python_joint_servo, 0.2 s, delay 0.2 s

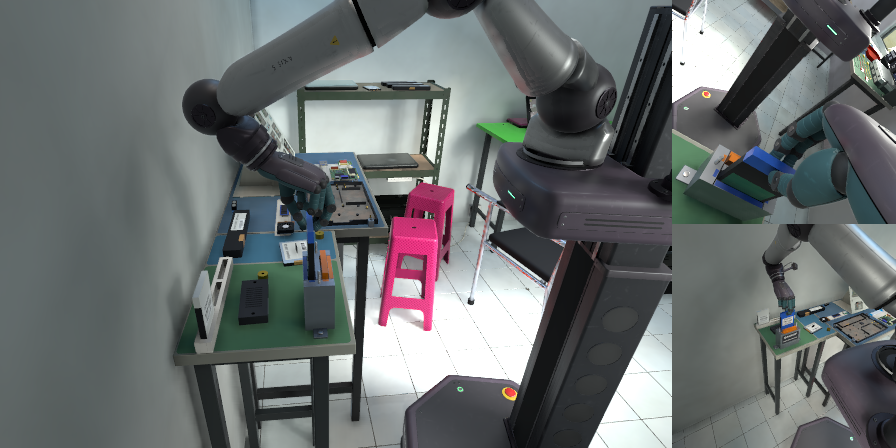R joints -35 61 -33 65 -154 -105 -8, 495 144 190, -10 -2 -99, -98 -18 10, 5, tips 15 37 124, 24 56 125, 6 57 125, -10 43 56, -22 42 51. Torso joints 785. Base. Camera 390 733 502, 9 -88 -47, -99 -11 1
arm.servo_j([-0.608, 1.071, -0.571, 1.132, -2.690, -1.824, -0.142])
arm.gripper.move(0.005)
arm.move_thumb(0.015, 0.037, 0.124)
arm.move_index(0.024, 0.056, 0.125)
arm.move_middle(0.006, 0.057, 0.125)
arm.move_ring(-0.010, 0.043, 0.056)
arm.move_little(-0.022, 0.042, 0.051)
torso.move(0.785)
base.move(0.000, 0.000, 0.000)

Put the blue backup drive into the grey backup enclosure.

arm.servo_j([-0.597, 1.150, -0.554, 1.122, -2.665, -1.757, -0.147])
arm.gripper.move(0.000)
arm.move_thumb(0.018, 0.059, 0.116)
arm.move_index(0.021, 0.044, 0.121)
arm.move_middle(0.006, 0.047, 0.120)
arm.move_little(-0.021, 0.041, 0.051)
